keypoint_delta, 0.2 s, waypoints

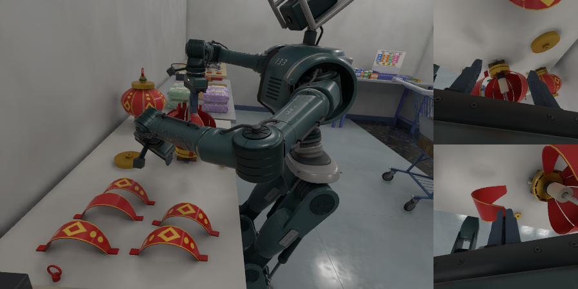R -65 278 916, -1 100 0, -41 0 91, 2. L -159 378 728, -7 75 66, -85 -39 35, 76. Base. Camera 1319, 3 41 91, 100 -8 0

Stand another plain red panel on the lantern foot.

R522500531500500505498500493 L488499509503512492480523460 B500501500
